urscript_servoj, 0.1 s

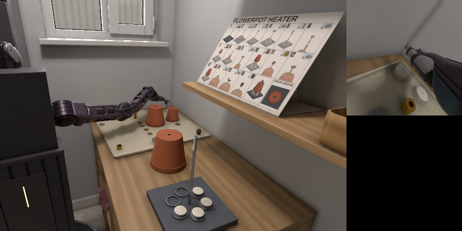R joints 39 68 13 41 25 -56 21, 379 -786 817, 19 -20 -96, 33 -91 25, 14, tips 47 87 62, 22 120 81, 3 107 102, -12 100 98, -34 103 71. Torso joints 466. Base. Camera -887 -108 1319, 79 -50 -37, -52 -85 5
servoj([0.6794, 1.1917, 0.2337, 0.7139, 0.4318, -0.9743, 0.3675])
rq_move(211)
set_thumb([0.047, 0.087, 0.062])
set_index([0.022, 0.120, 0.081])
set_middle([0.003, 0.107, 0.102])
set_ring([-0.012, 0.100, 0.098])
set_little([-0.034, 0.103, 0.071])
set_torso([0.466])
set_base([0.000, 0.000, 0.0000])

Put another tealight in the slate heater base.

servoj([0.7548, 1.1649, 0.1996, 0.6078, 0.4362, -0.8764, 0.3065])
set_index([0.022, 0.119, 0.082])
set_little([-0.034, 0.103, 0.072])
set_base([0.000, 0.000, 0.0001])
